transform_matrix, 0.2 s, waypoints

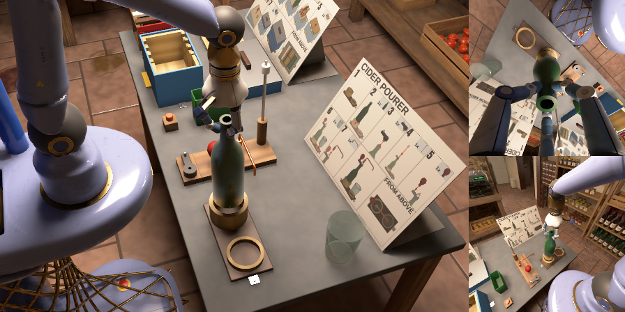R 395 -52 337, 0 0 -100, -18 98 0, 22, tips 0 -17 145, 15 8 145, -20 11 145. Base. Camera 167 -788 1107, 21 63 -75, 95 -32 0
matrix: -0.984 -0.181 0.004 0.395 -0.181 0.984 -0.002 -0.052 -0.003 -0.003 -1.000 0.337; gripper: 0.022; thumb: 0.000 -0.017 0.145; index: 0.015 0.008 0.145; middle: -0.020 0.011 0.145
base: 0.000 0.000 0.000

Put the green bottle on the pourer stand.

matrix: -0.983 -0.181 0.005 0.395 -0.181 0.983 -0.002 -0.051 -0.005 -0.003 -1.000 0.333; gripper: 0.007; thumb: 0.000 0.007 0.131; index: -0.015 -0.008 0.123; middle: 0.010 -0.005 0.125
